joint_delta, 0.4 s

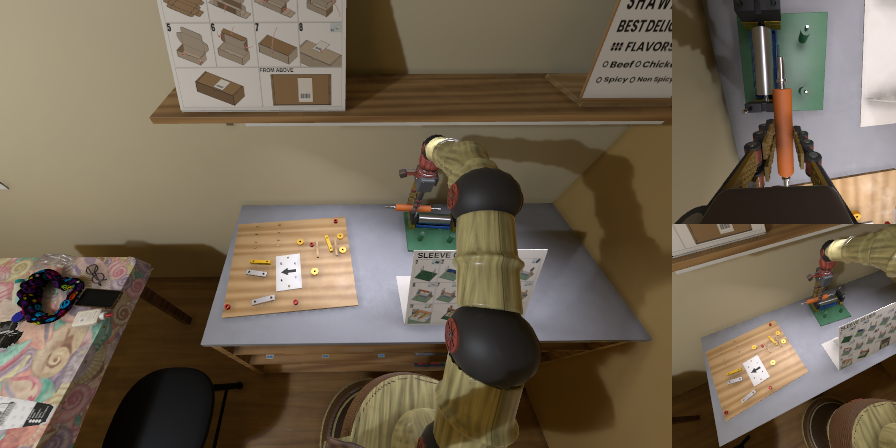R joints -4 42 18 58 0 61 84, 787 51 175, 0 0 -100, -99 -16 0, 27. Torso joints 268. Base. Camera 55 209 932, 60 14 -79, 22 -98 0

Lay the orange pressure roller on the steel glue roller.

R565591446396500567444473 B500500500
